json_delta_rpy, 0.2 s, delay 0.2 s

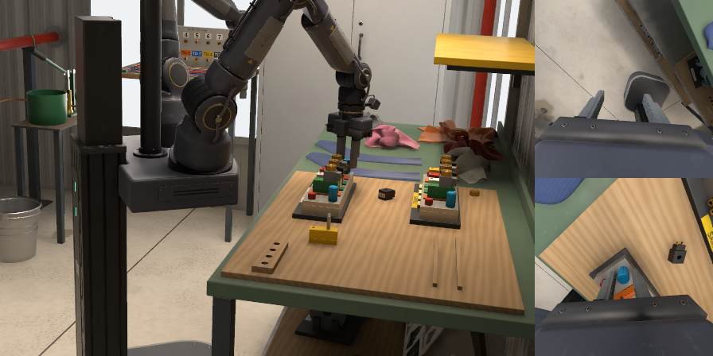R 428 -221 84, 0 0 -100, 41 -91 0, 29. L 336 360 168, 0 0 -100, 18 -98 0, 70. Base. Camera -491 -1883 562, 37 89 -27, 93 -38 4

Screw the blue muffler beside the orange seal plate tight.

{"right": {"rotation": {"roll": 0.0, "pitch": 0.1, "yaw": 24.7}}}
